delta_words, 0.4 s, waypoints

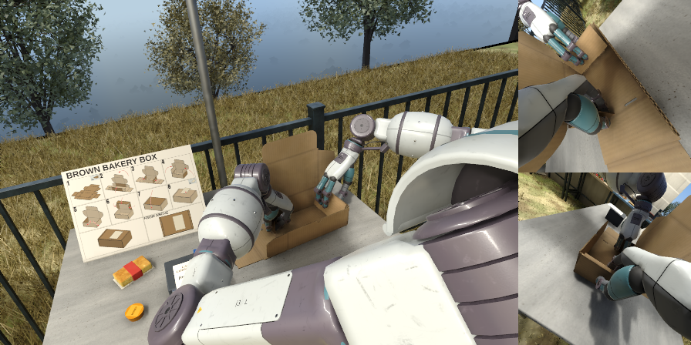R 214 669 960, -1 100 0, -90 -1 -44, 29, tips 42 72 143, 30 121 154, 6 121 154. L -28 701 864, -31 94 14, -84 -20 -51, 13, tips 21 -50 153, 31 -66 147, 2 -101 149. Base. Camera 722, -5 49 87, 99 10 0

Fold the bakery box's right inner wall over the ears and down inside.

R left 7 down 7 near 1 cw 1 tipright 1 close 1t499500500i500498500m500498500 L left 2 down 25 near 2 tipnear 2 cw 1 close 13t509485495i499515492m500488502 B500500500
